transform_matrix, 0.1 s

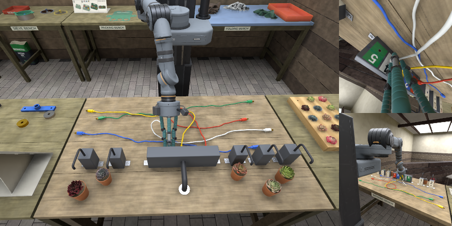R 646 -55 53, 60 0 -80, -80 -1 -60, 28. Base. Camera 1082 -66 719, -69 2 -72, 3 100 0
matrix: 0.007 -0.800 0.600 0.646 -1.000 -0.007 0.003 -0.055 0.002 -0.600 -0.800 0.053; gripper: 0.028
base: 0.000 0.000 0.000

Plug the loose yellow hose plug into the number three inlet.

matrix: 0.007 -0.800 0.600 0.643 -1.000 -0.007 0.003 -0.055 0.002 -0.600 -0.800 0.055
